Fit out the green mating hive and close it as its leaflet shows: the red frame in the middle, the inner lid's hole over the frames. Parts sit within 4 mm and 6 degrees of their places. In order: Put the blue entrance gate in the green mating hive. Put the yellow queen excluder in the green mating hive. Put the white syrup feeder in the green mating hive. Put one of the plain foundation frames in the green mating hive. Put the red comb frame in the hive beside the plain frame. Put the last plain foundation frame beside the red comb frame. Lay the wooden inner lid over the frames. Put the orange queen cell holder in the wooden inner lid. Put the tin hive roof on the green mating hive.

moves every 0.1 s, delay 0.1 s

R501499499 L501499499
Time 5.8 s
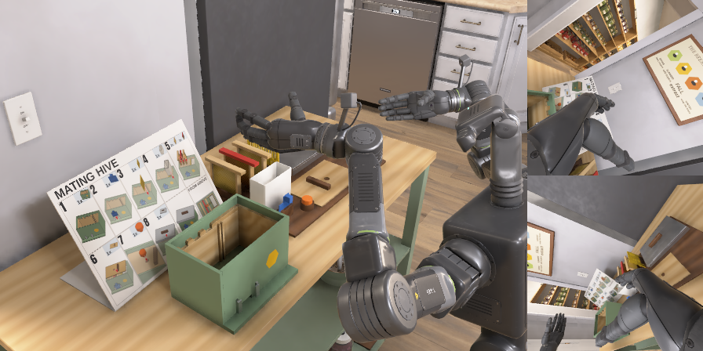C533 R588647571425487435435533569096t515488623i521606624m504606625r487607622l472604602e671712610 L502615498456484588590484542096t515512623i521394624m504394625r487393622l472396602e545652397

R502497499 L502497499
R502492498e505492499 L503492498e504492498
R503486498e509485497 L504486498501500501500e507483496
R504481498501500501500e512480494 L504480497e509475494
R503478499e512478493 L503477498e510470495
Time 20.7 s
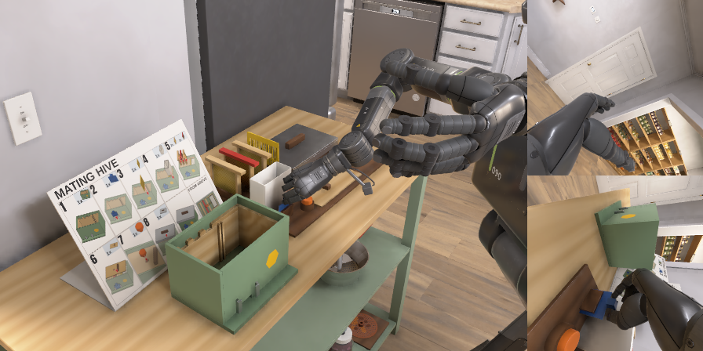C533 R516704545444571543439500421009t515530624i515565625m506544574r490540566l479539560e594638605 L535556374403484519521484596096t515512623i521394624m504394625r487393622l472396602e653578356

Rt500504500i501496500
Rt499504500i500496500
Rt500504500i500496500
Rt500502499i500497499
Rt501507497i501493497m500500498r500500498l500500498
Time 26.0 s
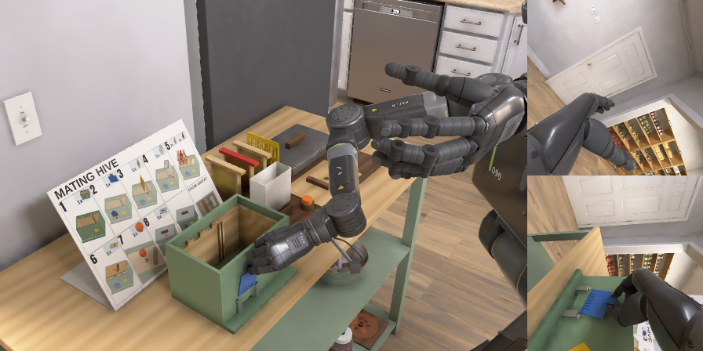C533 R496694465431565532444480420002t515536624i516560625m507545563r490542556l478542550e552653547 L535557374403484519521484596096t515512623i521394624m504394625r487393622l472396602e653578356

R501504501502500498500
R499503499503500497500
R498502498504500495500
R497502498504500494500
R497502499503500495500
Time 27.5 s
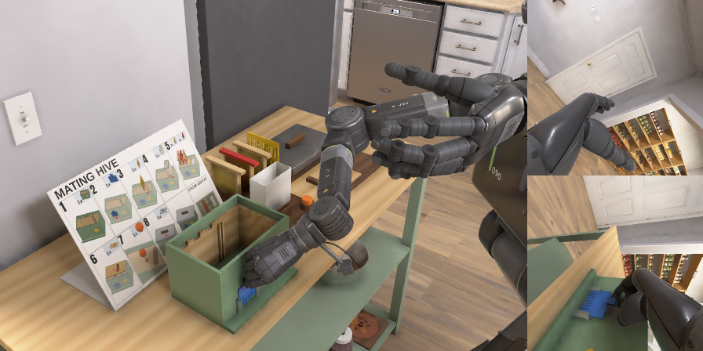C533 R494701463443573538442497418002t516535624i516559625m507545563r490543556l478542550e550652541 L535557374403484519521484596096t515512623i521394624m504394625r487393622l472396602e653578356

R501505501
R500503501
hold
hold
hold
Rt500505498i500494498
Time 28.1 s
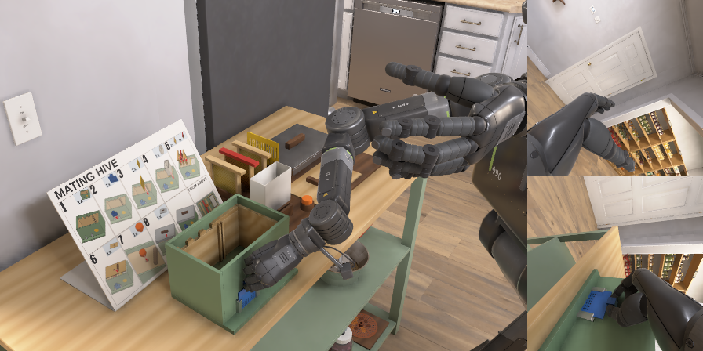C533 R494703463443573538442497418002t516535624i516559625m507545563r490543556l478542550e551652541 L535557374403484519521484596096t515512623i521394624m504394625r487393622l472396602e653578356

Rt501500500i500499500
Rt500499500i500501500
Rt500499500i500502500
Rt500498500i500502500
Rt500497500i500503500
R501499501t500496500
Ri500502500m500501503r500500503l500499501
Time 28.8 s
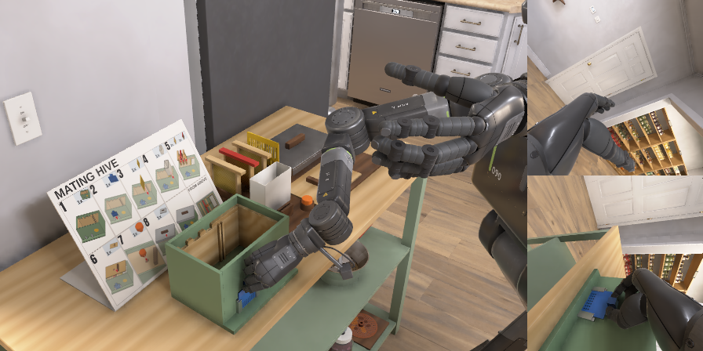C533 R494703463443573538442497418008t515531624i516563625m507545563r490543556l478542550e551652541 L535557374403484519521484596096t515512623i521394624m504394625r487393622l472396602e653578356

Rt500498500i499502500m500498507r500498506l501498505
Rt500498500m500498507r500496505l501497505
R504494499m500500503r500498505l501498505
R511485494m500500502r500499505l500500503
R519473494m500500502r500501503l500500503
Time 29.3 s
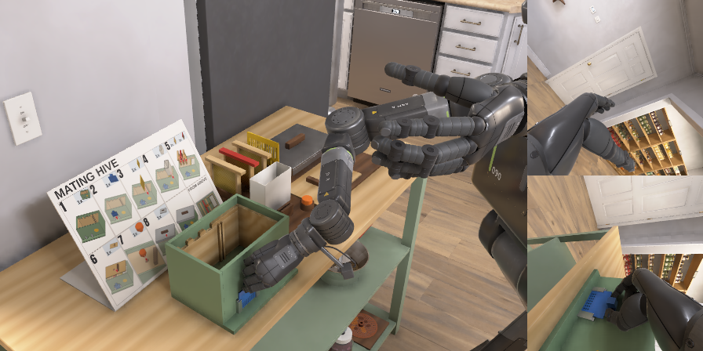C533 R495702463443573538442497418012t515528624i515566625m507544570r490540563l479539556e551652541 L535557374403484519521484596096t515512623i521394624m504394625r487393622l472396602e653578356

R526464501r500500502
R527459515499501499500m500500502e498481520
R524459529497501498500m499500502l500500501e501478532
R518462541496501497500m499500502
R514467549496502496500m500500502
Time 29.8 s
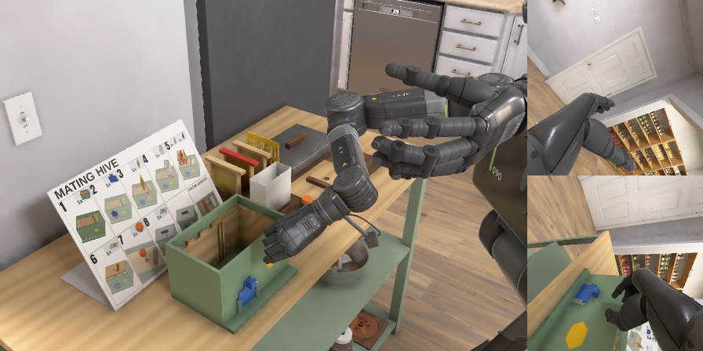C533 R506684469444575536442495419012t515528624i515566625m506543573r490540566l478539559e550645548 L535557374403484519521484596096t515512623i521394624m504394625r487393622l472396602e653578356

R510471553495502496500
R507476555495502496500
R504478557495501496500e529484555
R501481557495501497500e534484554
R500484558495502497500e538486550
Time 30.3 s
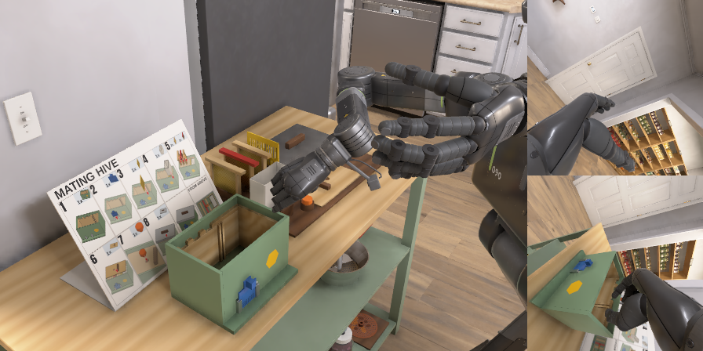C533 R510672495449581530440492420012t515528624i515566625m507543574r490540566l478539559e559637575 L535557374403484519521484596096t515512623i521394624m504394625r487393622l472396602e653578356

R499486558495502496500e542488547
R497488559495501496500
R495490559495501497500
R494493559496502498500
R494494558496502498500
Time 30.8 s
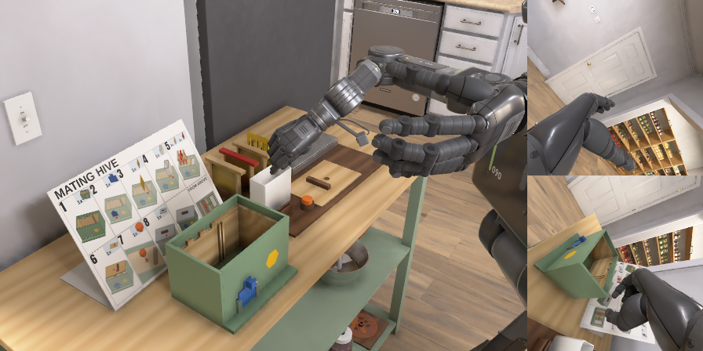C533 R508666524455586524437489423012t515528624i515566625m507543574r490540566l478539559e580631598 L535556374403484519521484596096t515512623i521394624m504394625r487393622l472396602e653578356

R493496558496501497500
R492498558496501497500
R491500558497501498500
R491502558497501499500
R492504557497501499500
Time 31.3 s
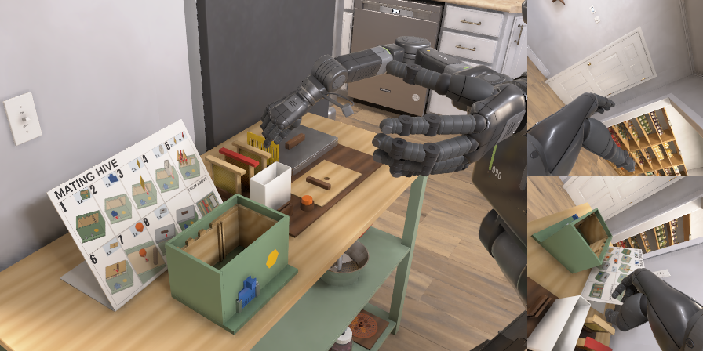C533 R504665554459589520435487425012t515528624i515566625m507543574r490540566l478539559e599628609 L535556374403484519521484596096t515512623i521394624m504394625r487393622l472396602e653578356

R492505557497502499500
R491507557497502499500
R491510557498501499500
R492513556498501499500
R493517554498501499500
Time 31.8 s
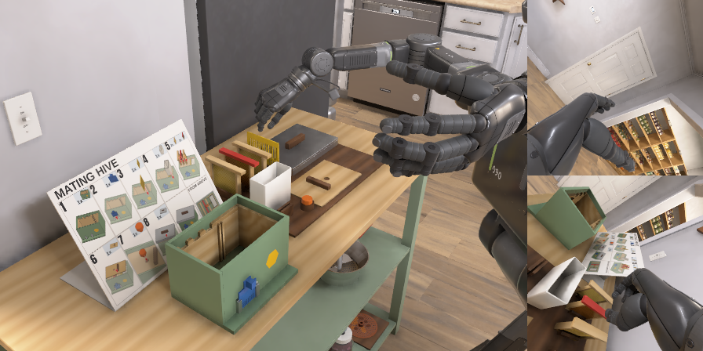C533 R500669583461591516433484427012t515528624i515566625m507543574r490540566l478539559e608627611 L535556375403484519521484596096t515512623i521394624m504394625r487393622l472396602e653578356

R494522552498501499500
R496528548
R498530537499500500500
R500528522500500500500
R501520510
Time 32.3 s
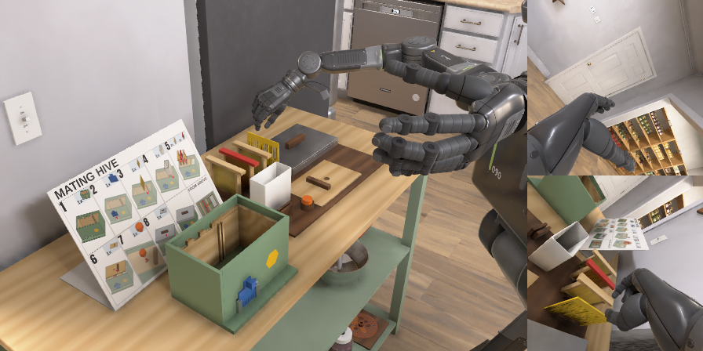C533 R497682606462592513432482429012t515528624i515566625m507543574r490540566l478539559e606629611 L535556375403484519521484596096t515512623i521394624m504394625r487393622l472396602e653578356

R500510503
R500502499
hold
hold
hold
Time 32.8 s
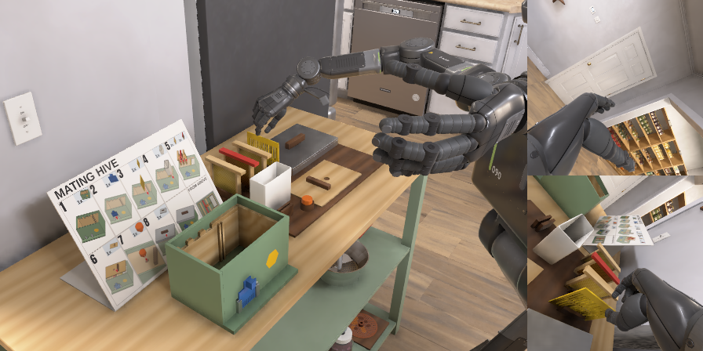C533 R498686608462592514432483429012t515528624i515566625m507543574r490540566l478539559e605631610 L535556375403484519521484596096t515512623i521394624m504394625r487393622l472396602e653578356

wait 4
R499499497
R499499496
hold
hold
hold
R500505500t500499500
R500511500499500500500t500504499i500495499m500500499
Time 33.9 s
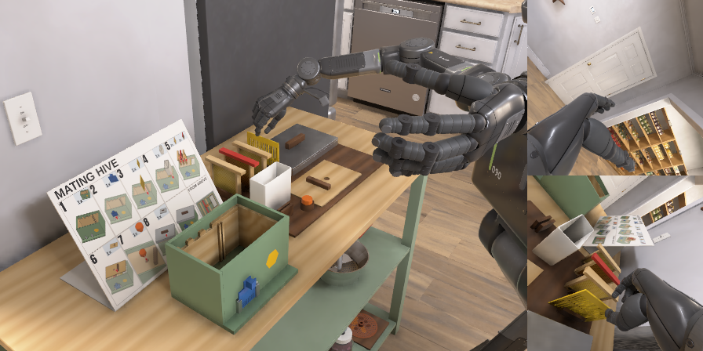C533 R497686607462591514432483428012t515528624i515566625m507543574r490540566l478539559e605631610 L535556375403484519521484596096t515512623i521394624m504394625r487393622l472396602e653578356

R500515499t500501500i500498500m499500500
R500513499t500503499i500497499
R500508499t501509498i502491497m500500498r500500498l501500498
Rt500499500i500500501m500501500r500501500l501500500
Rt500503500i500497500m500500499r500500499l500500499
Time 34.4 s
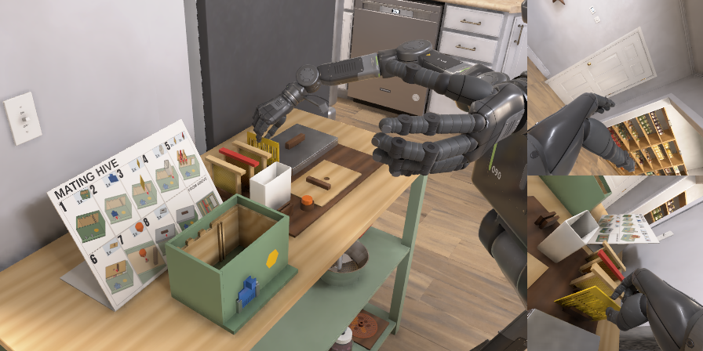C533 R498692607462592513432482429004t516532623i516560624m506543574r490540565l479539559e604632610 L535556375403484519521484596096t515512623i521394624m504394625r487393622l472396602e653578356

R500499499t499495502i498506502m500500501r500500501l500500501
Rm500500501
Rt499501501i500498501
Rt500505500i501495500
Rt500506500i501493500
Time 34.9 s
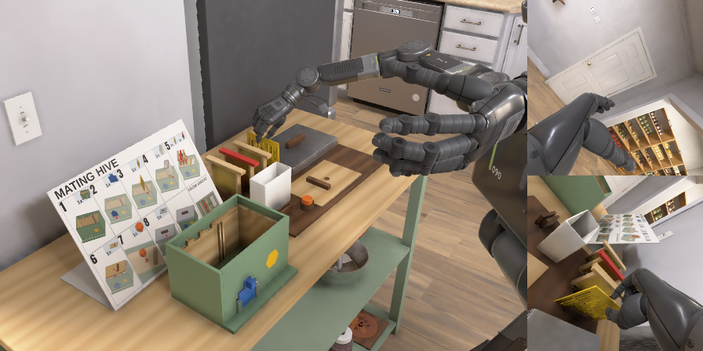C533 R498692607462592513432482429008t515530624i515563626m506544574r490540566l479539559e604632610 L535556375403484519521484596096t515512623i521394624m504394625r487393622l472396602e653578356

Rt500505500i500494500
Rt500504500i500494500
Rt500504500i501494499
R500494499t500504500
R499486499t501503499i501495499
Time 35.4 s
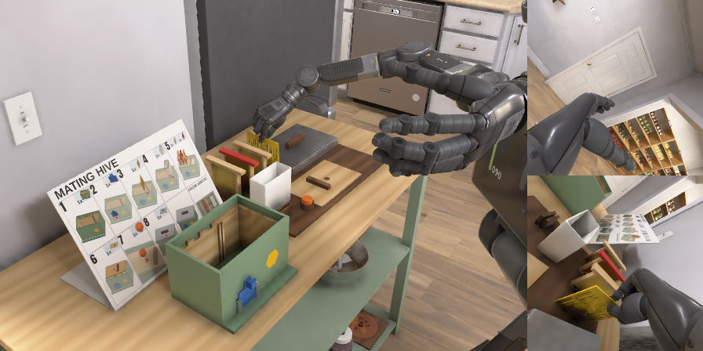C533 R498692607462592513432482429000t515538625i516554626m506544574r490540566l479539559e604632610 L535556375403484519521484596096t515512623i521394624m504394625r487393622l472396602e653578356

R499477499t501510496i502489496m500500498r500500498l500500498
R500469499t502516494i503482493m500500497r500500497
R501462496t502517493i503482492m500500497r500500497l501500497
R502454491501500499500m500500497r500500497
R504452483i502483493m500500497r500500497l501501498
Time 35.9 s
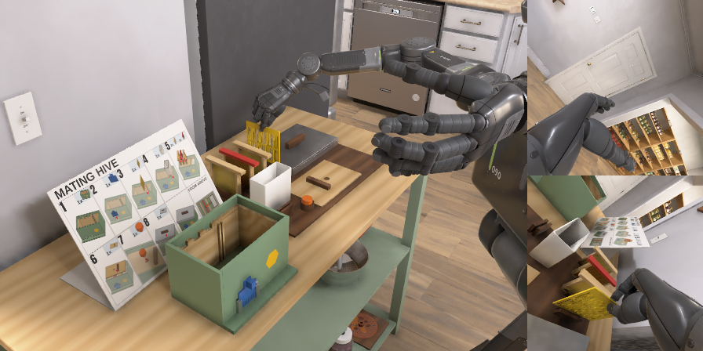C533 R497683607462592513432482429000t515539624i518551626m506544572r490540564l479539557e606630611 L535556375403484519521484596096t515512623i521394624m504394625r487393622l472396602e653578356

R504452473501499498500m500500497r500500497l500501498
R502457463501499498500m500500497r500500497l500500498
R499462457501500497500m500500497l500500498
R497469452501500497500m500500497r500501497l500501498
R495475449501499497500
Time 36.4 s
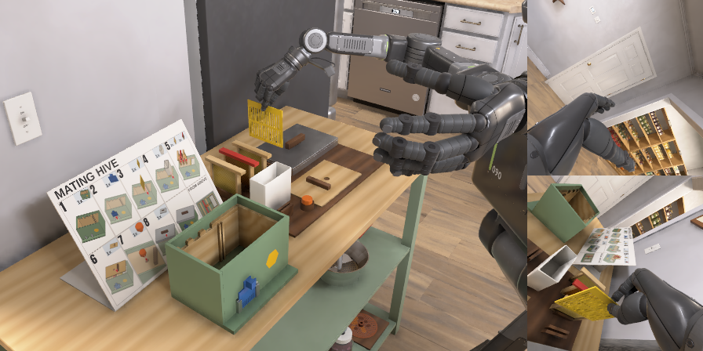C533 R499659593465592515432486428000t515539624i517551626m506544566r491540559l479540554e606627611 L535556375403484519521484596096t515512623i521394624m504394625r487393622l472396602e653578356

R493479447501499498500m500501498l500501498
R491483447501500498500m500501498r499501499e472498491
R490486446500500498500
R490490446
R490493445499499499500r500502499l500501500
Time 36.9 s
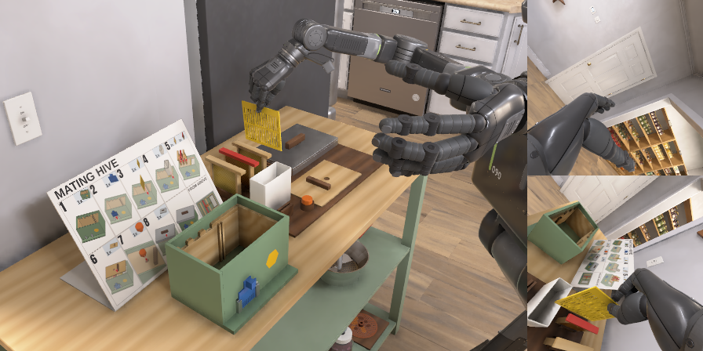C533 R496649567468594516432489427000t515539624i517551626m506545563r490541556l478541551e594627606 L535556375403484519521484596096t515512623i521394624m504394625r487393622l472396602e653578356

R490494445498499499500
R489496445497499500500
R489498445497500500500e469499479
R490500446497500501500e472498479
R490501446497500501500
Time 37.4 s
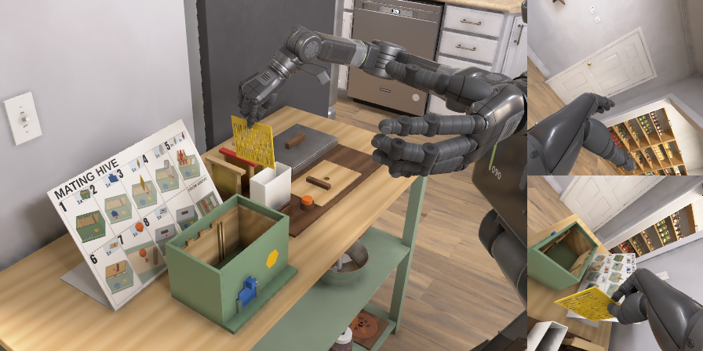C533 R491647539470594512433488427000t515539624i517551626m506545563r490543556l478542551e578627597 L535557374403484519521484596096t515512623i521394624m504394625r487393622l472396602e653578356

R491503446496499501500
R491505446496499501500
R491506446496499501500
R491507447e475501470
R493508451498500500500
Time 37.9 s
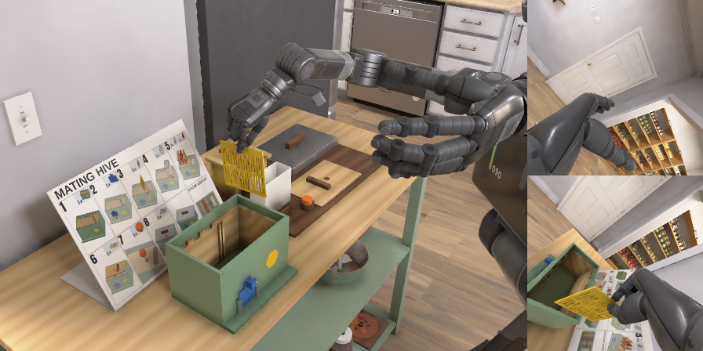C533 R487649511469595506433483427000t515539624i517551626m506545563r490543556l478542551e564628584 L535557374403484519521484596096t515512623i521394624m504394625r487393622l472396602e653577356

R495507460
R498505474
R500503489
Rt503517494
R501499502
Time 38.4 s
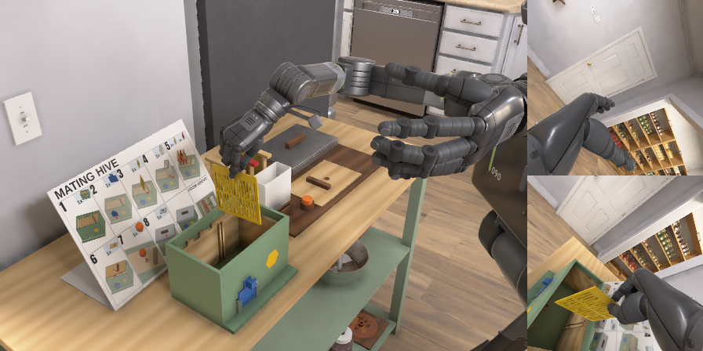C533 R484652493469595505433482428000t515539624i517551626m506545563r490543556l478542551e557629572 L535557374403484519521484596096t515512623i521394624m504394625r487393622l472396602e653578356

hold
hold
hold
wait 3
R502499502
R502499503
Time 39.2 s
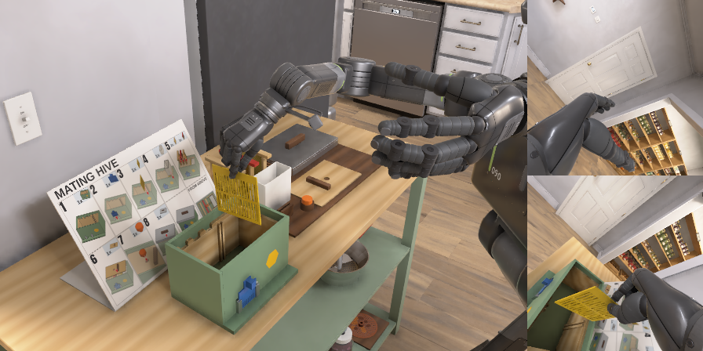C533 R484652493469595505433482428000t515539624i517551626m506545563r490543556l478542551e557629572 L535557374403484519521484596096t515512623i521394624m504394625r487393622l472396602e653578356

hold
hold
hold
R500505501499501500500t504517493i503484493
R500511501498502499500
R500515501
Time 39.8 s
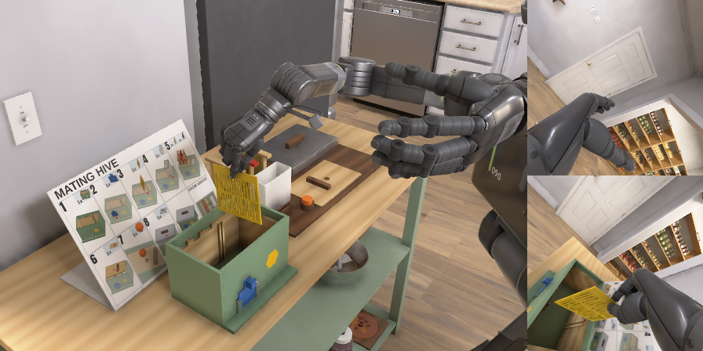C533 R484653494469595504433481428000t515539624i517551626m506545563r490543556l478542551e557630573 L535557374403484519521484596096t515512623i521394624m504394625r487393622l472396602e653578356

R500513501
R501509501
hold
hold
hold
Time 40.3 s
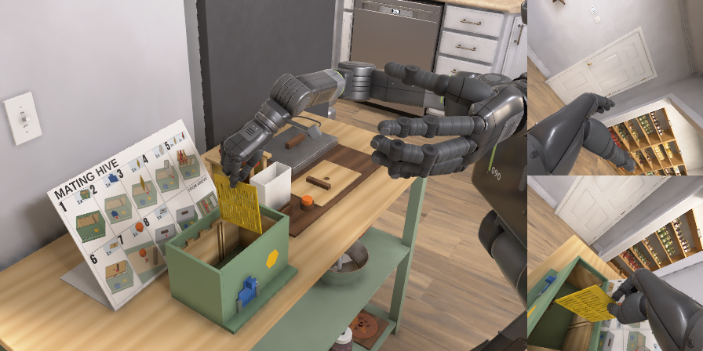C533 R484659494470595504432481429000t515539624i517552626m506545563r490543556l478542551e558632573 L535557374403484519521484596096t515512623i521394624m504394625r487393622l472396602e653578356

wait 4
R501500500500498501500
R501502500500497501500
R501504500500498501500
R500504501
R500505501501500502500
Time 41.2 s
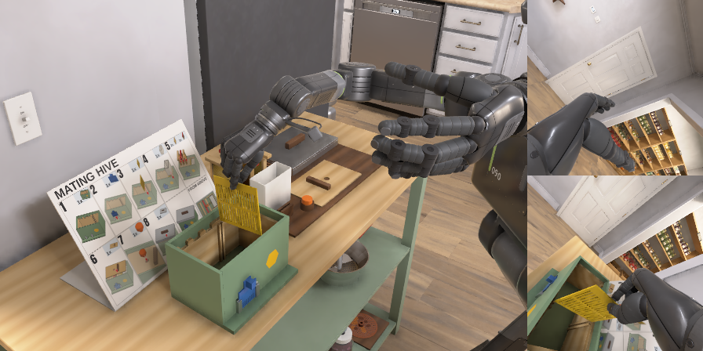C533 R484659494469595503434480427000t515539624i517552626m506545563r490543556l478542551e558633574 L535557374403484519521484596096t515512623i521394624m504394625r487393622l472396602e653578356

R500505502
R501504501501500502500
R500504501
R500504501
R501505501
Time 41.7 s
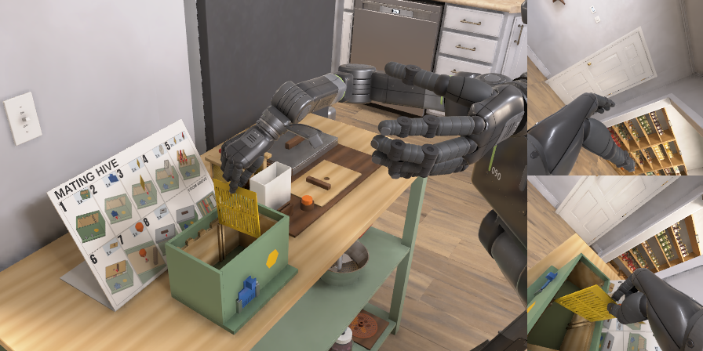C533 R484662494466594504435480427000t515539624i517552626m506545563r490543556l478542551e558635574 L535557374403484519521484596096t515512623i521394624m504394625r487393622l472396602e653578356

R502504500501500501500
R503504499
R503504499501500502500
R503504499501500502500
R503504499
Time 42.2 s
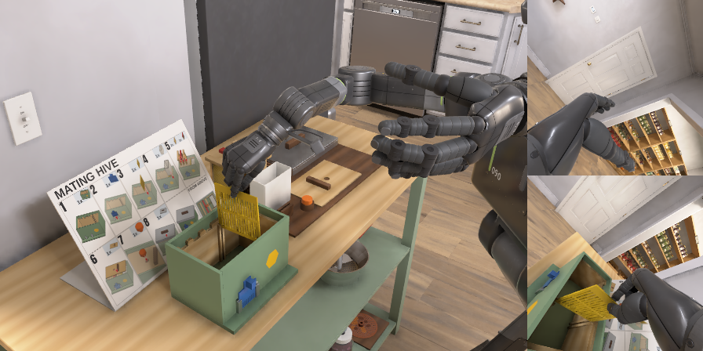C533 R485665493464593506435479427000t515539624i517552626m506545563r490543556l478542551e559636574 L535557374403484519521484596096t515512623i521394624m504394625r487393622l472396602e653578356

R503503499501500501500
hold
hold
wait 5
R503506499501500501500
R505515498503500503500
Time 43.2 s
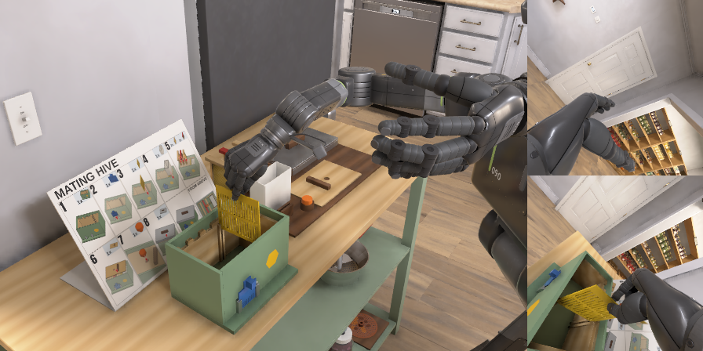C533 R485666493463593507435479427000t515539624i517552626m506545563r490543556l478542551e559637574 L535557374403484519521484596096t515512623i521394624m504394625r487393622l472396602e653578356

R504523498
R502525500e502509500
R501528501
R500528501
R500528501
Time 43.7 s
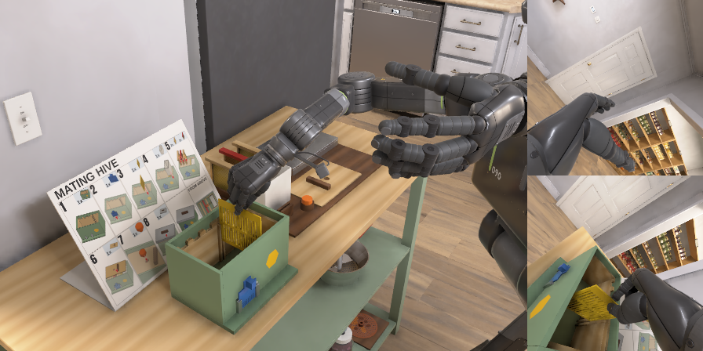C533 R486677492461591509436480426000t515539624i517552626m506545563r490543556l478542551e559641574 L535557374403484519521484596096t515512623i521394624m504394625r487393622l472396602e653578356

R501527501
R501525500
R501522500
R500512501
R501504501
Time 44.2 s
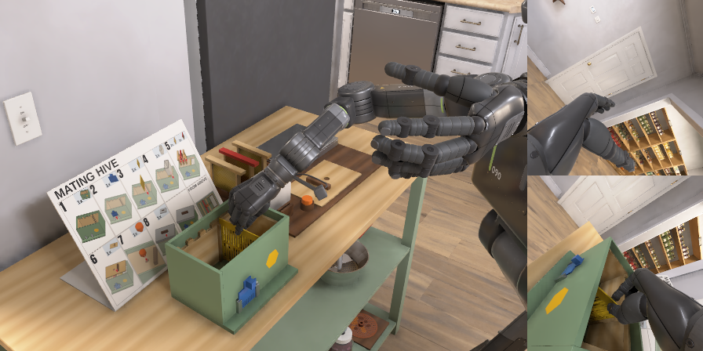C533 R486690492461591509436480426000t515539624i517552626m506545563r490543556l478542551e561648573 L535557374403484519521484596096t515512623i521394624m504394625r487393622l472396602e653578356

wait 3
Rt502509497i501491497
Rt500499500i500499500
Ri500501500
R500500501t500498500i500501500
Rt501498500i500502500
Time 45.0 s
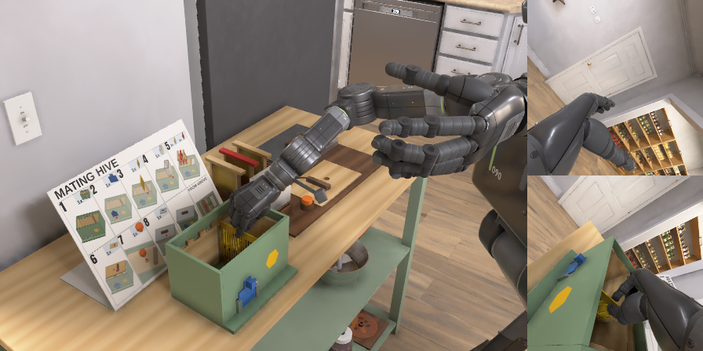C533 R487692492461591509436480426000t515537624i516553626m506545563r490543556l478542551e561649573 L535557374403484519521484596096t515512623i521394624m504394625r487393622l472396602e653578356

Rt501498500i500504500
Rt500491500i498514499m500499504r500498504l501498502
Rt500486500i498522497m500498507l500499503
Rt500483500i499523497m500499507r500498507l501498505
Rt500489500i500513500m500500503l500499504
Rt500495500i500503501m500501504r500500504
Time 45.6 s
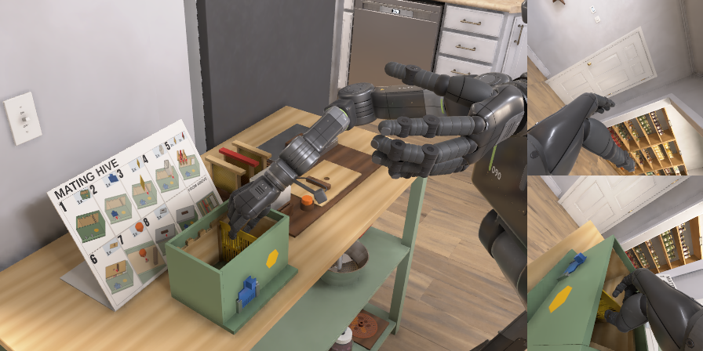C533 R486692492461592509436480426020t515523624i515572624m506543569r490541560l478540554e561649573 L535557374403484519521484596096t515512623i521394624m504394625r487393622l472396602e653578356

Ri500499501m500500504r500500502l500500502
R501493500r500500502
R501482501l500500502
R500473502r500500501
R501471503l501500501
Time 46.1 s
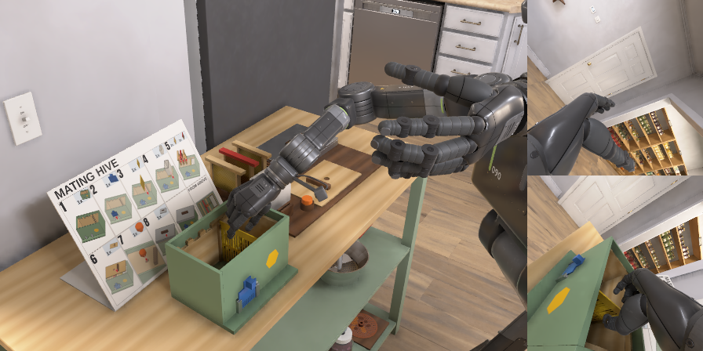C533 R487689492461591509436480426027t515518624i515576625m506543574r490541565l478540558e561647574 L535557374403484519521484596096t515512623i521394624m504394625r487393622l472396602e653578356

R504476511e503484511
R508482526499499499500l501499501
R512487540499499497500
R515489550498498495500
R516490553497498494500
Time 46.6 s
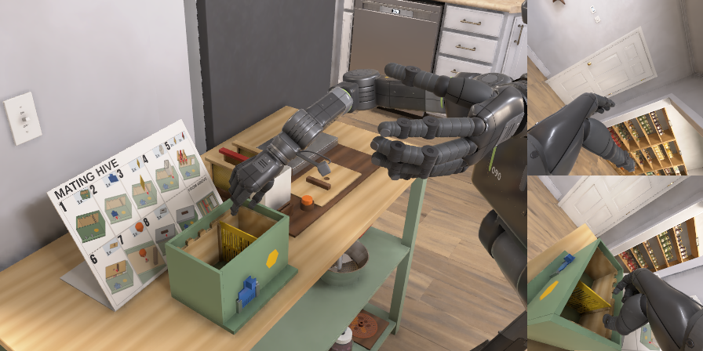C533 R489679501462592508436480426027t515518624i515576625m506543574r490540566l479539560e565640582 L535557374403484519521484596096t515512623i521394624m504394625r487393622l472396602e653578356

R516492554497498494500
R515496554499498494500
R514502554501498494500
R513508553504498494500
R512513552506498495500
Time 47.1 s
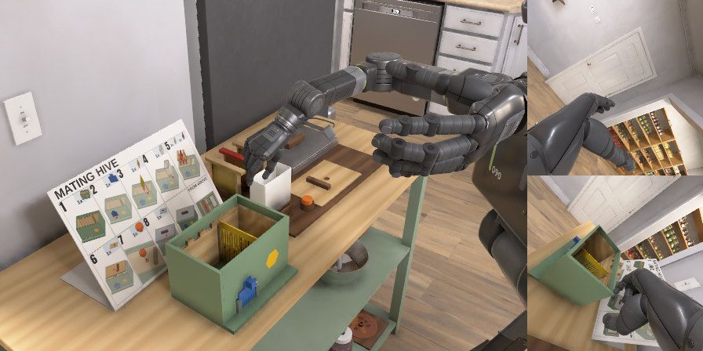C533 R497676528471596505437485424027t515518624i515576625m506543574r490540566l479539560e581635598 L535556374403484519521484596096t515512623i521394624m504394625r487393622l472396602e653578356

R512516551506498495500
R512519550506498495500
R510519545506499496500
R508518536504499497500
R505512523
